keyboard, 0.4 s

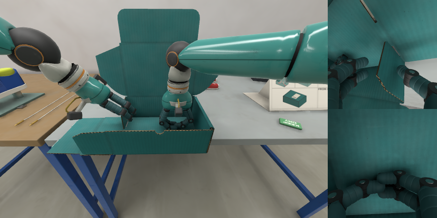R 39 283 330, -1 100 1, -100 -1 -1, 0, tips 0 -5 125, 12 1 125, -12 1 126. L -129 217 328, 45 82 36, -80 20 56, 46, tips 0 32 145, 12 -30 147, -12 -31 147. Base. Head 0 32. Camera 1060, 0 52 85, 100 0 0

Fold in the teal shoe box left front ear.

L> a25 r57 s2 k3 q6 l9
